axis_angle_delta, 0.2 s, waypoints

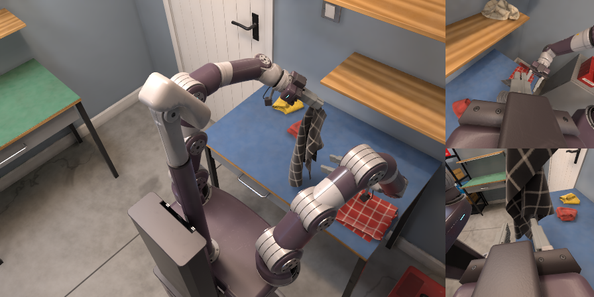R 441 -98 1032, -6 96 -28, 100 6 1, 46. L 473 -5 1235, 41 -75 -52, -88 -48 0, 2. Base. Camera -302 -460 2066, 41 51 -76, 71 -70 -9

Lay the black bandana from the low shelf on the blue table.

right position: 0.0 2.1 -0.5; gripper: 4.6
left position: 0.1 0.0 0.0; rotation: 0.24 0.11 -0.97 0.1; gripper: 0.0
base: 0.0 0.0 0.1
